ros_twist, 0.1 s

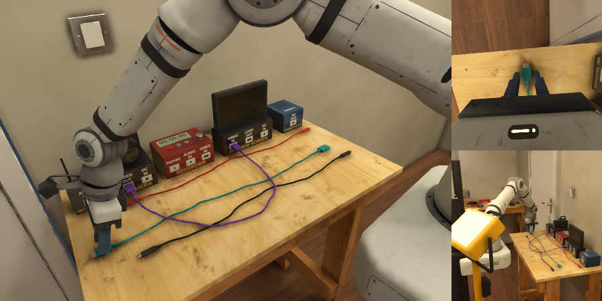R 537 492 29, 3 26 -97, 99 -10 0, 29. Base. Camera 36 528 500, 68 -50 -53, -62 -78 -6

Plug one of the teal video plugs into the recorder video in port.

twist: {linear: {x: 0.004, y: -0.001, z: -0.035}, angular: {x: -0.02, y: -0.02, z: 0.00}}
gripper: {position: 0.029}
cmd_vel: {linear: {x: 0.000, y: 0.000}, angular: {z: 0.00}}
